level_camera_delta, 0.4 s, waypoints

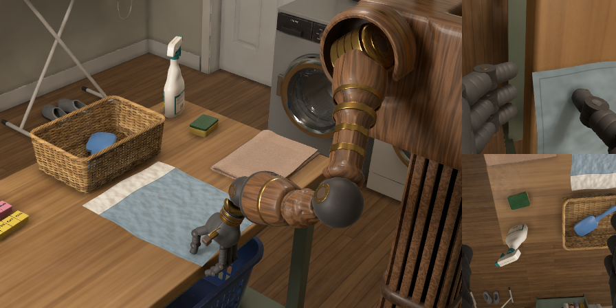R -41 561 1933, 0 100 0, -61 0 -79, 126, tips 0 -75 145, 23 74 147, 0 74 147, -23 74 147. L -11 1125 1370, -37 93 5, -74 -32 59, 52, tips 0 41 145, 23 -28 146, 0 -28 146, -23 -28 146. Camera 1129, 2 51 86, 100 -5 0

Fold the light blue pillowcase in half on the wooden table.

R500500500 L504499498500500500481t500485500i500506500m500505500r500505500
